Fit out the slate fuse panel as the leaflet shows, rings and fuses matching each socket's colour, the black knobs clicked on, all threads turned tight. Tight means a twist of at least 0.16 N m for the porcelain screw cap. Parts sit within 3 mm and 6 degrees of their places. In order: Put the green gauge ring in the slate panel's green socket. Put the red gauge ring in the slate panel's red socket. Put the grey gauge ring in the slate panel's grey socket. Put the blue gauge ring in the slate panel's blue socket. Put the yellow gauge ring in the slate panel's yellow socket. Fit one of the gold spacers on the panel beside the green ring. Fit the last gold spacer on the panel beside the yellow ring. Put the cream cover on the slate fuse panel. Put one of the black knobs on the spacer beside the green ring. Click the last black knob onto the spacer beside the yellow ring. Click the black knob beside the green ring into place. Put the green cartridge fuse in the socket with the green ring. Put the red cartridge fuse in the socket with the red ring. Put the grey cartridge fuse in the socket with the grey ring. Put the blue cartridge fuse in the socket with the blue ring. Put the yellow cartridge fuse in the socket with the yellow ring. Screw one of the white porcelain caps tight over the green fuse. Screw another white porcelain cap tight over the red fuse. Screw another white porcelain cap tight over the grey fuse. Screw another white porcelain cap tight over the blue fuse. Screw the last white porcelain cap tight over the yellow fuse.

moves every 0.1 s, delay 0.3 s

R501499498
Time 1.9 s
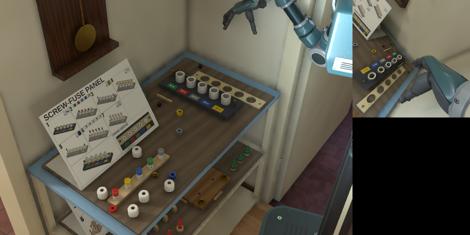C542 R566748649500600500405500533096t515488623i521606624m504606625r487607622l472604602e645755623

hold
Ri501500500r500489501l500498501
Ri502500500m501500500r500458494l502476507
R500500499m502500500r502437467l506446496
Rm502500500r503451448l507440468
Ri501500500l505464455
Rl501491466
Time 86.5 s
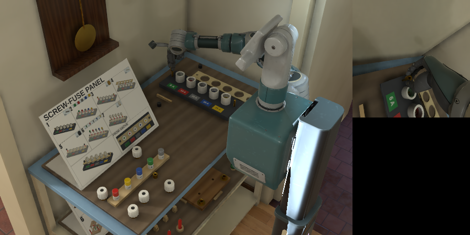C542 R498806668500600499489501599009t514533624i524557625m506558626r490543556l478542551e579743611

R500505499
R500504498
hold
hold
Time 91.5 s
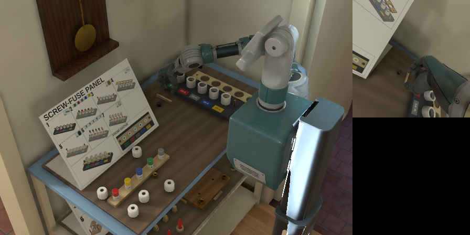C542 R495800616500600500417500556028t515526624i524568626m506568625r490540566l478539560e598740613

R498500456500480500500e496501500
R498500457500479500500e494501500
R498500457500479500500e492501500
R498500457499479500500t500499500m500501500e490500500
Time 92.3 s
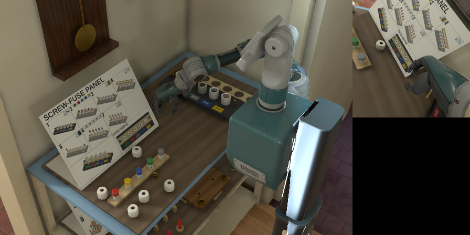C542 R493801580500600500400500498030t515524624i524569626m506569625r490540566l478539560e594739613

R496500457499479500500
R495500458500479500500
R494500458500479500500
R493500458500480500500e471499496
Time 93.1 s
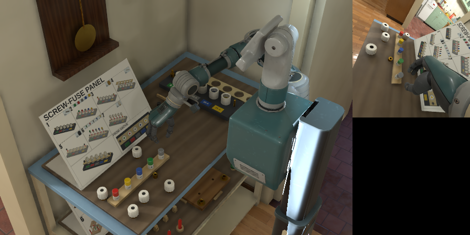C542 R490801549500600500415500448031t515524624i524570626m506569625r490540566l478539560e574741611

R491514465499483500500
R493520473500486500500
R497524484500492500500e486513491
R499524493e495512495
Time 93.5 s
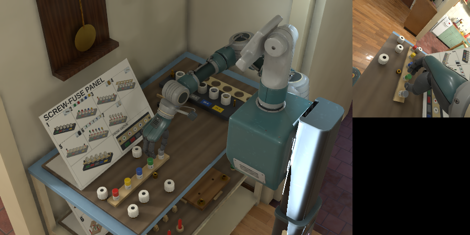C542 R486805532500600500435500424031t515524624i524570626m506569625r490540566l478539560e560744606

R500516499e500508498
Re501503500
hold
hold
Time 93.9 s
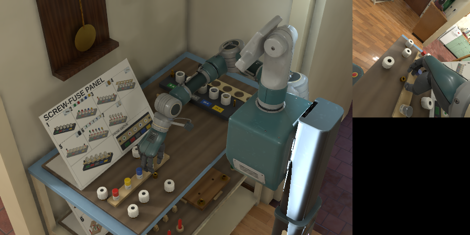C542 R485813528501600500441500419031t515524624i524570626m506569625r490540566l478539560e556748603

hold
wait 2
R501507497
R501514496
R501519496
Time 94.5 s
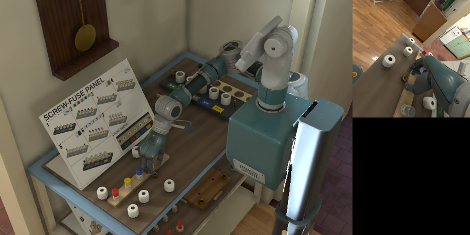C542 R485813528500600500441500420031t515524624i524570626m506569625r490540566l478539560e557748603

R501517498
R501511498
hold
hold
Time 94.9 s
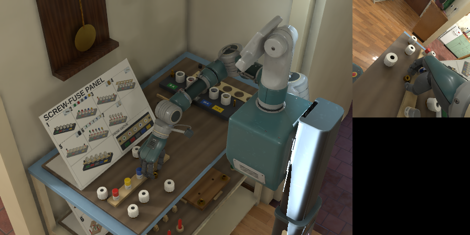C542 R485820527500600500441500420031t515524624i524570626m506569625r490540566l478539560e556752602

hold
Rt500505500i500494500m500495500
hold
Ri499494500m500494500
Rt500504500i499494500m500494500
Rt500504500i500494500m500494500
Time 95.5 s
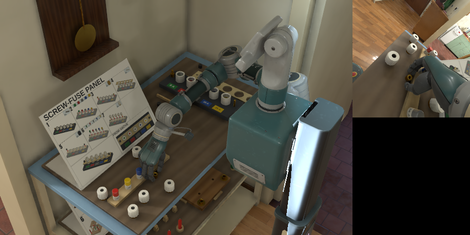C542 R485821527500600500441500420025t515527624i524567626m506567626r490540566l478539560e556753602

Rt500504500i500494500m500494500
Rt500504500i500494500m500494500
Rt500502499i500498499m500498499
Rt501509497i499496498m500497497r500500498l501500499
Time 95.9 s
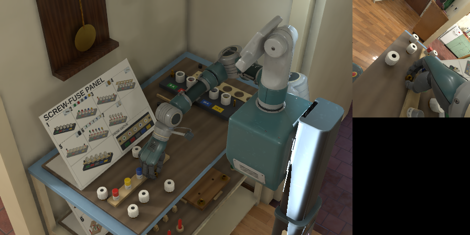C542 R485821527500600500441500420013t515531625i524559626m506559626r490540566l478539560e556753602

Rt501515495i499494497m499495496r500500497l501500497
Rt501517495i498493497m499493497r500500497
Rt501515495i498492497r500500497l501500497
Rr500500497
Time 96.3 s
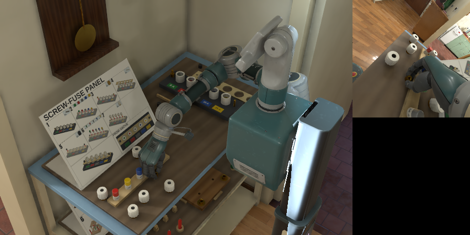C542 R485821527500600500441500420010t515532624i524558625m506558625r490540564l479539558e556753602

Rr500500497l501500498
Rr500500497l500500498
R500498499
R500490499r500501497l500501498
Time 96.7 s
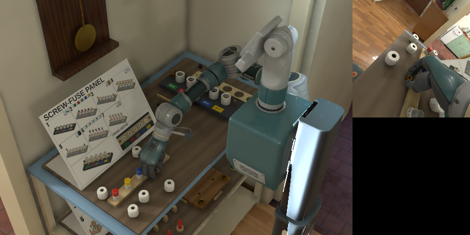C542 R485821527500600500441500420010t515533624i524558625m506558625r490540561l479539555e556753602

R500479499
R500466499
R503458501r500501499l500501499e502475507
R514461513500497500500
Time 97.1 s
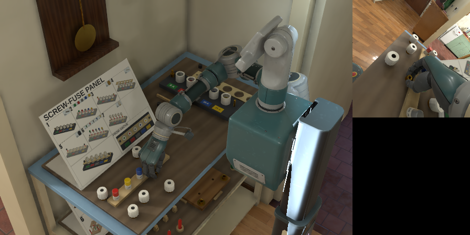C542 R485818527500600500440500420010t515533624i524558625m506558625r490540558l479540553e556751603

R527471528500495500500
R536482539500494500500r499501499l500501499
R538489542500493500500
R538495542500493499500
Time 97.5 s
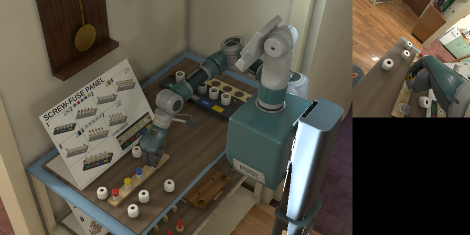C542 R488804531500600500442500418010t515533624i524558625m506558625r490541557l478541552e563742607

R538497542500493499500e553494508
R539498542500493499500e554493505
R539498543500492500500e551493501
R539498543500492500500
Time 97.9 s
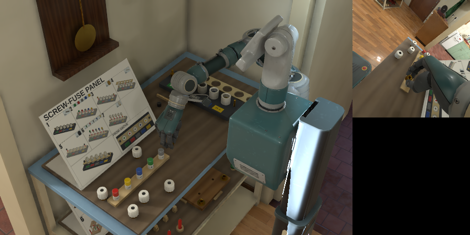C542 R503799548500600500450500414010t515533624i524558625m506558625r490542556l478542551e585740613

R538498543500493499500
R539498542500493499500
R538498543501493499500
R539498543501493499500
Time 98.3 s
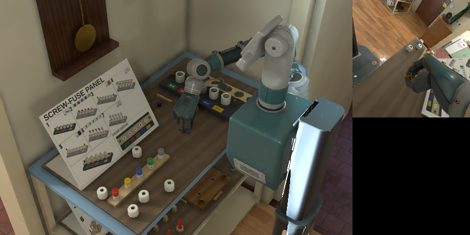C542 R518798566499600500459499409010t515533624i524558625m506558625r490542556l478542551e605737612

R538498543500493499500
R538498543500493500500
R538498543500493500500
R539498543501493499500
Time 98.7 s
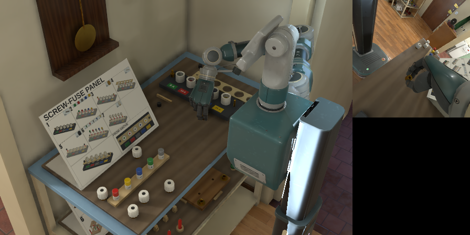C542 R534798584500600500468500405010t515533624i524558625m506558625r490542556l478542551e620735609

R539499543501493499500
R538503543501493499500
R536507541500493499500
R529512532500494499500
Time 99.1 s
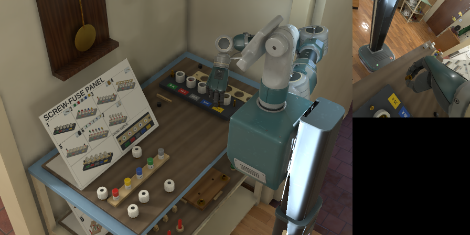C542 R549797601499600500477500403010t515533624i524558625m506558625r490542556l478542551e629733605

R520515521e500499501
R510512509501498499500
R503504503
R500500499
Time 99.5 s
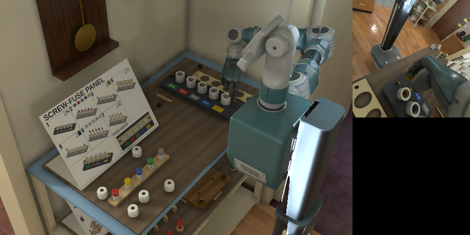C542 R562800617499600499485499401010t515533624i524558625m506558625r490542556l478542551e631733604

hold
hold
hold
hold
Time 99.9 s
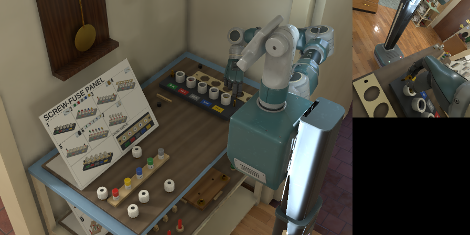C542 R564803618500600500486500401010t515533624i524558625m506558625r490542556l478542551e631733604

R499505497
R498510496
R498510496
R498506497
R499503498
R499503498
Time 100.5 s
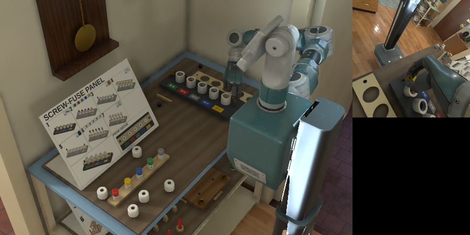C542 R563806618500600500486500401010t515533624i524558625m506558625r490542556l478542551e630733605

R499505498
R500506498
R501504499
hold
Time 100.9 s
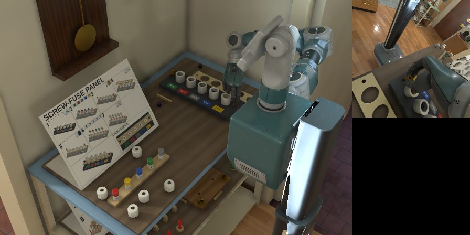C542 R563808617500600500487500401010t515533624i524558625m506558625r490542556l478542551e629734605

hold
R500505499
R500512499
R500516499
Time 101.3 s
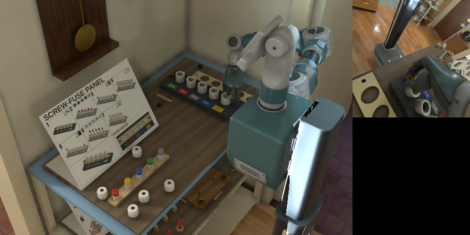C542 R563809617500600500486500401010t515533624i524558625m506558625r490542556l478542551e629734605

R500514499
R500509499
hold
hold
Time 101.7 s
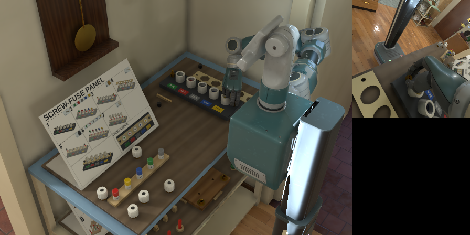C542 R563814617500600500486500401009t515534624i524558625m506558625r490542556l478542551e628735606

hold
Rt501507498i499495498m500496498
Rt500501500i500499500m500499500
Rt500499500i500501500m500501500
Rt500499500i500502500m500502500
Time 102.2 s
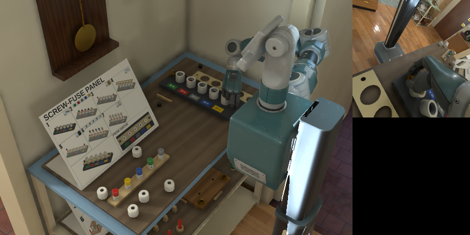C542 R563815617500600500487500401010t515533624i524558625m506558625r490542556l478542551e627736606

Rt500498500i500502500m500502500
Rt500498500i500503500m500503500
Rt500495500i500506500m500507500r500500503l500499503
Rt500497500r500499504
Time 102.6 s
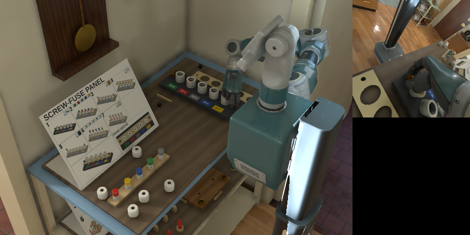C542 R563815618500600500486500401014t515531624i524561626m506560626r490542556l478542551e627736606

Rr500498507l501498506
Rr500499505l500499503
Rr500500504l500500503
Rl500500502
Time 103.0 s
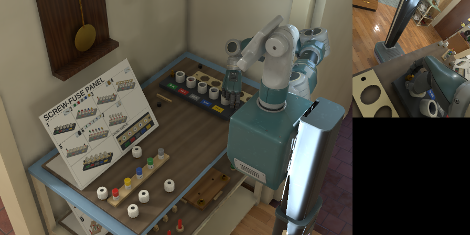C542 R563815618500600500486500401024t515527624i524566626m506567626r490540561l478540555e627736606

Rr500500502
hold
Rl501500501
R500498498
R500489498
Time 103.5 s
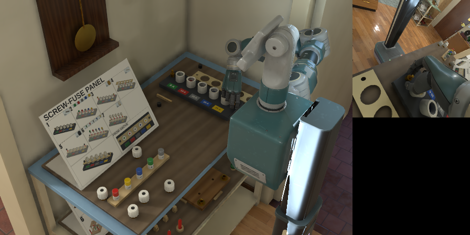C542 R563815618500600500486500401025t515527624i524567626m506567626r490540565l478540558e627736606

R500479498l500499501
R499473497500501500500
R494473495500503500500m500499500
R480476488500507500500
R464480481500512500500i500499500
